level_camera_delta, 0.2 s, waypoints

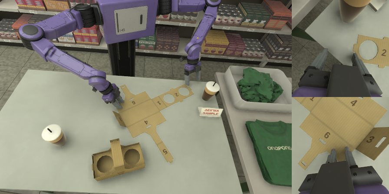R -92 745 482, 46 88 -8, -17 0 -99, 30. L 356 750 685, 21 91 -37, -86 0 -50, 80. Base. Camera 767, 6 81 58, 100 -7 0

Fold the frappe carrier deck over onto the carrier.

R501505499500500499500 L500501499500500500501
